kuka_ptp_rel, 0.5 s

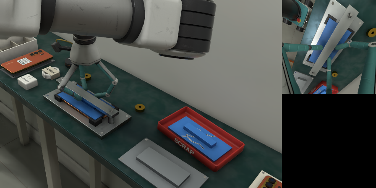R joints 76 25 -105 113 69 -76 91, 453 6 24, 0 0 -100, 100 2 0, 42, tips 0 -27 167, 24 14 168, -24 14 167. Torso joints 445. Base. Camera -36 -615 623, 62 53 -58, 68 -73 6

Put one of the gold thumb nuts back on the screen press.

PTP_REL {A1 6.56, A2 2.81, A3 -0.98, A4 0.99, A5 6.13, A6 1.19, A7 -38.06}
GRIP(42.5)
